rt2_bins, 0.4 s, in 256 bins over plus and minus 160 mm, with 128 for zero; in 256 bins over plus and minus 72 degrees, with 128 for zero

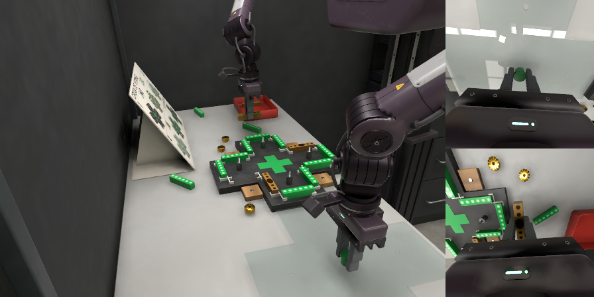R 278 -293 101, 0 0 -100, -20 -98 0, 17. L 384 310 39, 0 0 -100, -20 -98 0, 25. Base. Camera 747 624 511, -32 -82 -46, -92 39 -6

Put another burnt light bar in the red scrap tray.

0 90 63 127 128 128 127 235 128 128 128 128 128 128 254 128 128 128
